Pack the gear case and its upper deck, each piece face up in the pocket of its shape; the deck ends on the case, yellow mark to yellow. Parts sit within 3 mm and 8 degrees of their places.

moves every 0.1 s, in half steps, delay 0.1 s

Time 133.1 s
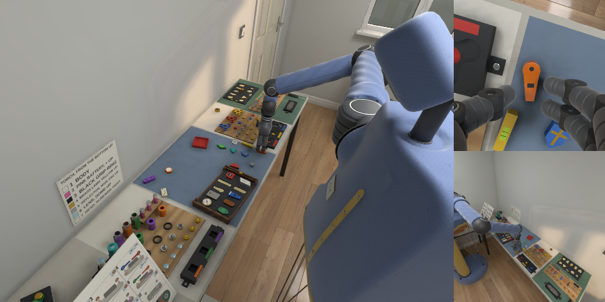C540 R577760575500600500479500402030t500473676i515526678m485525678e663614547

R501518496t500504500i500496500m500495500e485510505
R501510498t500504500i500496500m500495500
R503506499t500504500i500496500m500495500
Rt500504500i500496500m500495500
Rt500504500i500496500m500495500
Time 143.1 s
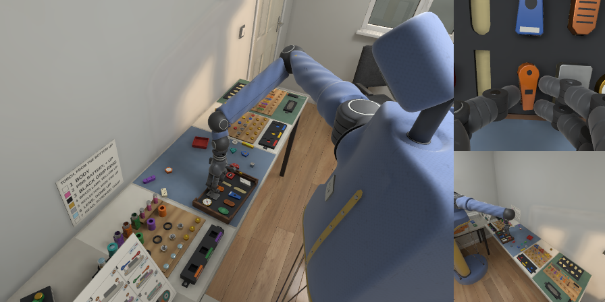C540 R516762497500600500449500414018t500478676i515520678m485517678e589622555

hold
R503486497
R504474495
R509470486t500501500m500504500
R514474478
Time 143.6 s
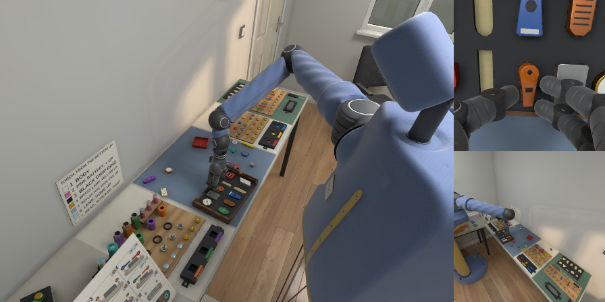C540 R517758496500600500449500414020t500477676i515522678m485518678e591621556

R516482472t500501501
R516492472t500500501
R510504483
R505510491m500501500
R501508496
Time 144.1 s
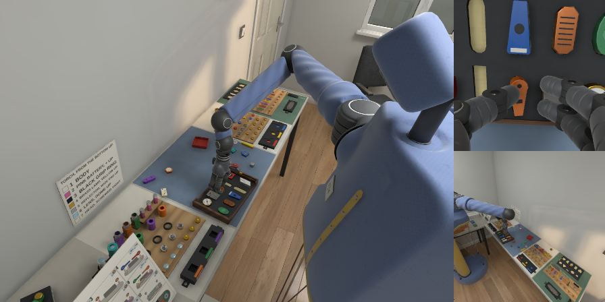C540 R520757491500600500449500414022t500477677i515522678m485521678e591621556

R501504498
R500502500e498494499
R500502500e500496500
R499502497
R501504496
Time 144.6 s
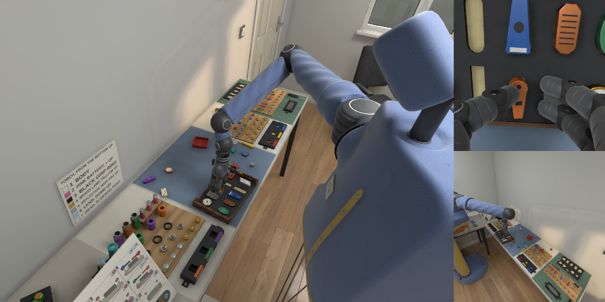C540 R520758491500600500449500414022t500477677i515522678m485522678e589621555

hold
R501502498
R501498498
R501492498
R501484498
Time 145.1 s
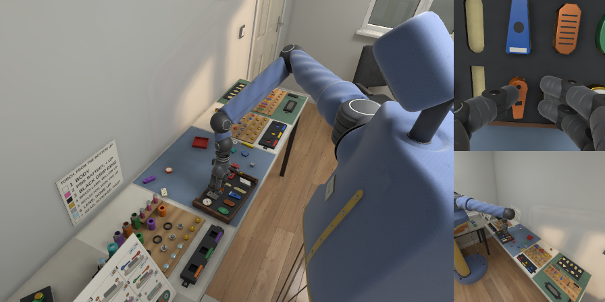C540 R519758491500600500449500414022t500477677i515522678m485522678e589621555

R503480497
R503486497
hold
hold
hold
hold
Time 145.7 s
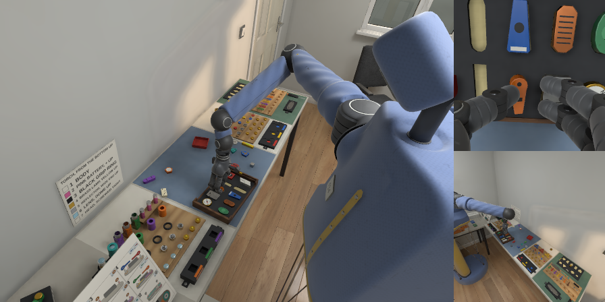C540 R519756491500600500449500414022t500477677i515522678m485522678e590621556

R509500503
R516506510
R517510512
R513512511
R507512505
R503512499
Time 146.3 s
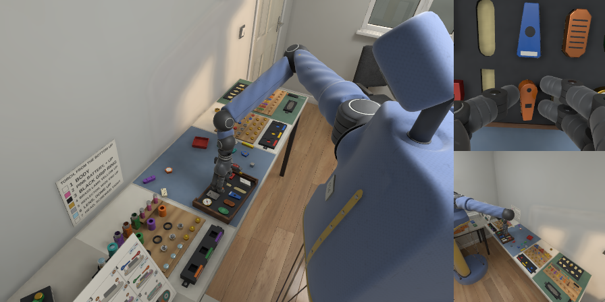C540 R523759494500600500449500414022t500477677i515522678m485522678e594621556

R498506495
R496500494
R498496495
R499496496
R499496496
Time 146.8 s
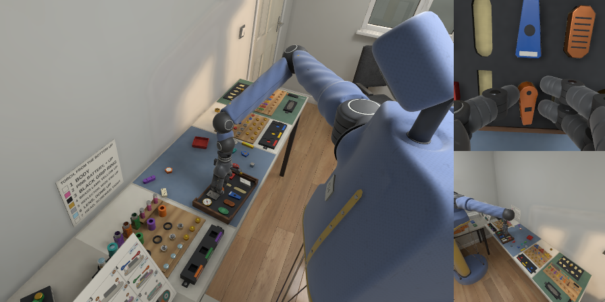C540 R522760493500600500449500414022t500477677i515522678m485522678e593622556

hold
R503496499
R506496502
R509494505
R508492503
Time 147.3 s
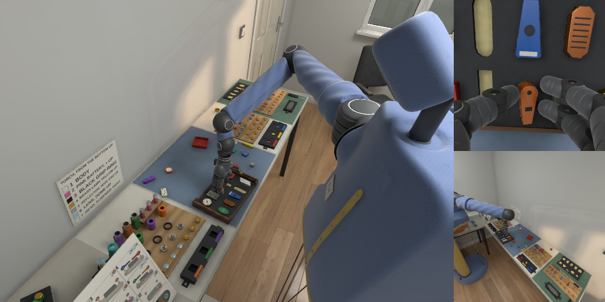C540 R522760494500600500449500414022t500477677i515522678m485522678e593622556

R506492500
R503496499
hold
hold
R500500500492498506500
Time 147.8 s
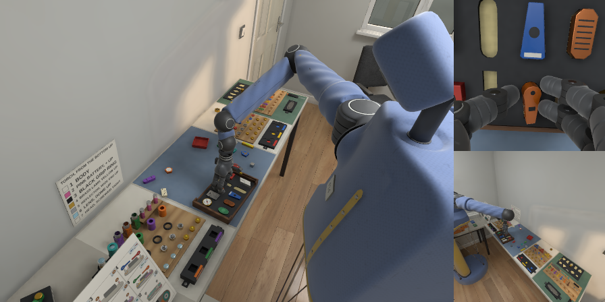C540 R523759494500600500449500414022t500477677i515522678m485522678e594621556

R499502502484498509500
R503502503481500512500
R502500501481500510500
R501498498489500507500
R498498495
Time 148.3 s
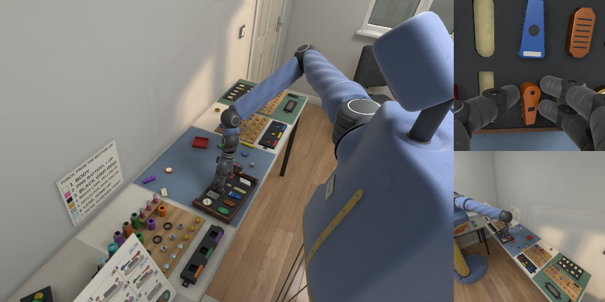C540 R522760495493599486450485414022t500477677i515522678m485522678e607621557

R498498493497500501500
R501498492
R503496492
hold
R500498494
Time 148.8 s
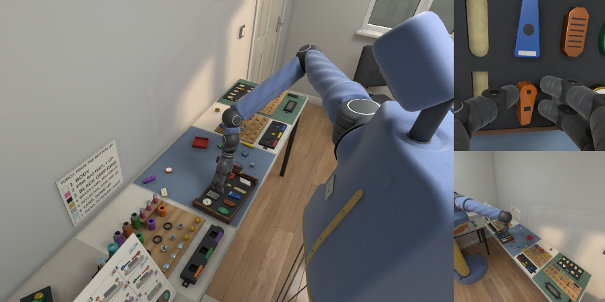C540 R522760494492599485451483415023t500477677i515522678m485522678e608621557

R501498496
R504498501
R507496505502500501500
R507492505508500496500
R505490504513500494500
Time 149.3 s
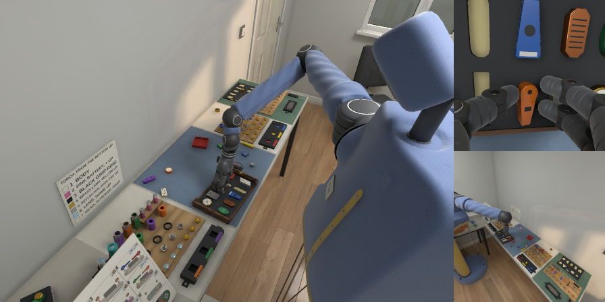C540 R523760494492599486450484415022t500477677i515522678m485522678e607621557

R499492502510500495500
hold
hold
hold
R498488495
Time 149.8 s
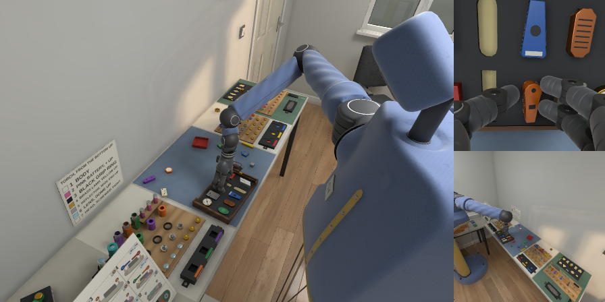C540 R523759495495599491450490414022t500477677i515522678m485522678e604621557

R492480493
R484480490
R479486486
R479494486
R485500488e479498499
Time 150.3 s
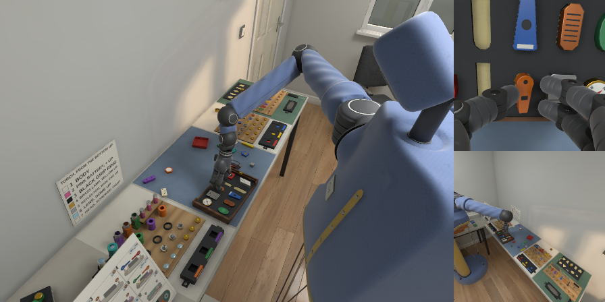C540 R520756494495599491450490414022t500477677i515522678m485522678e602621557

R493504491e485498499
R498504493e494500500
R503502497
R503502497
R503504499t500499500
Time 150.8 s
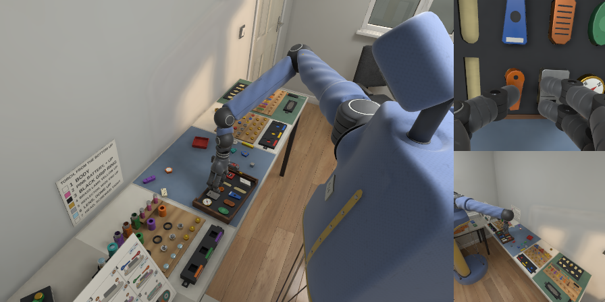C540 R517757492495600492450490414021t500478676i515522678m485522678e597621556

hold
R503504499
R503504499t500497501
R503504499
Rt500495502
R503498499
R504490501t500494503
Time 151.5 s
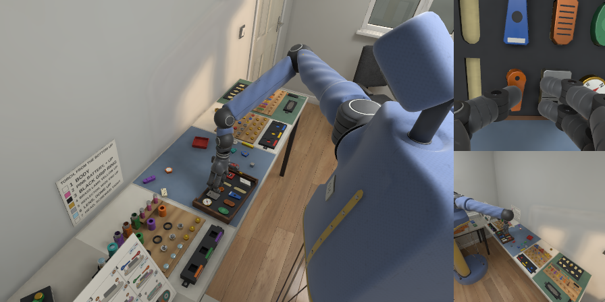C540 R517758492495600492450490414019t500480675i515522678m485522678e597621556

R507486509
R512486515t500498501
R511490510t500502499
hold
hold
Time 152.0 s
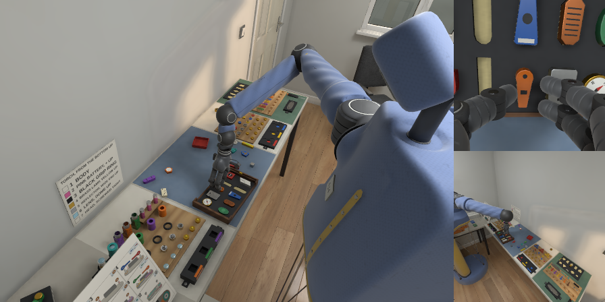C540 R519756495495599491450490414024t500475677i515522678m485522678e602620557

hold
R490482499
R476470502500498500500t500498500i500503501m500503501
R443470505500488500500
R412476509503478499500m500502500e422494491
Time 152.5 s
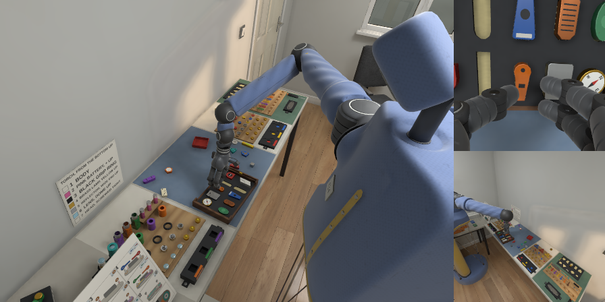C540 R515752496495599491452490413025t500476677i515523678m485523678e598619557

R392480510505464498500i500501500m500501500e398488487
R390482510505454498500
R394484511506450500500
R399488511506446500500
R401494509506444500500
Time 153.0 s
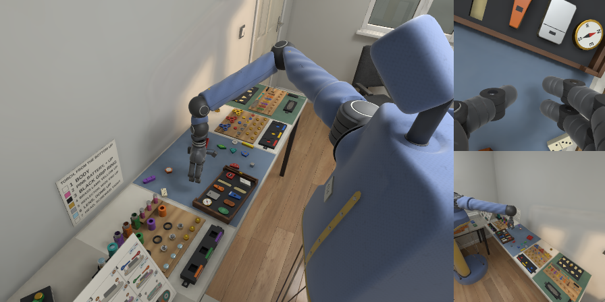C540 R487749500499600493488493401027t500474677i515524678m485524678e571617552

R401498509508444503500e404490466
R399502511508444503500
R397506510508444503500
R397514510506448502500
R393516513505454504500e409504451
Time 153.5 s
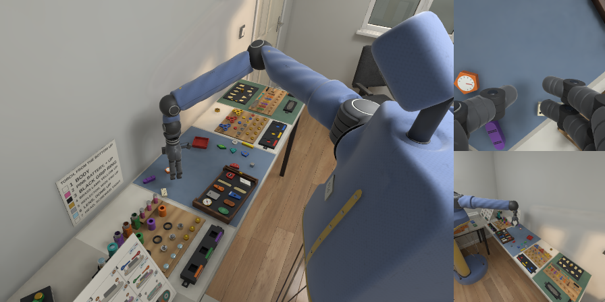C540 R462750503501600497535497406027t500474677i515524678m485524678e550615544

R396518512505466504500
R403518510503476503500
R425516507501488503500
R449510505
R478504503
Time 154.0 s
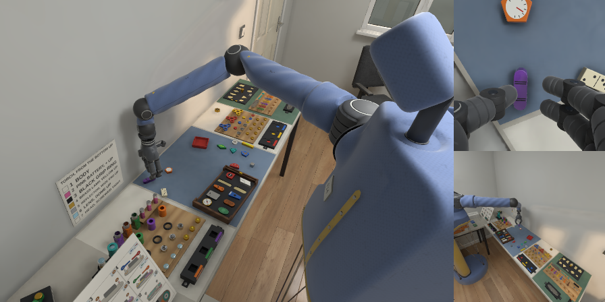C540 R434756507501600499560499420027t500474677i515524678m485524678e527618529

R496498501501500503500
R503496499
hold
R501498496
R501510496
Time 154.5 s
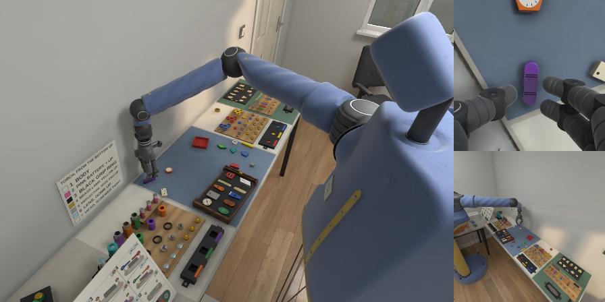C540 R432756507500600500560500420027t500474677i515524678m485524678e526618529

R503520497
R505524498
R505522498
R505518498
R503514497t500505500i500495500m500495500e488512492
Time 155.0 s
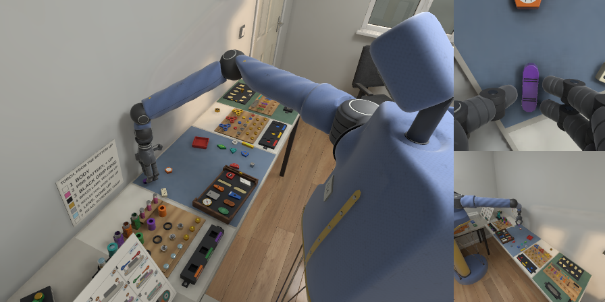C540 R432762507500600500560500420027t500474677i515524678m485524678e526622528

R501508496t500506500e488508492
R501504498i500495500m500494500e490508492
R503500499t500506500i500495500m500494500
R503500499t500501500i500498500m500499500
Rt500504499i500498499m500498499
